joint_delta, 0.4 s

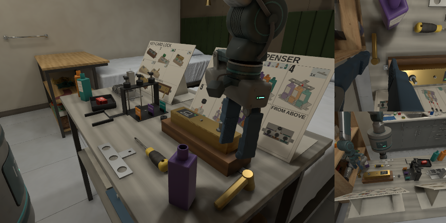R joints 26 49 95 4 40 -6, 550 -244 115, -4 7 -100, 41 91 5, 50. Torso joints 262. Camera 195 -447 357, 60 69 -40, 75 -66 -2

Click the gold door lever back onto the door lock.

R525562447510468288500
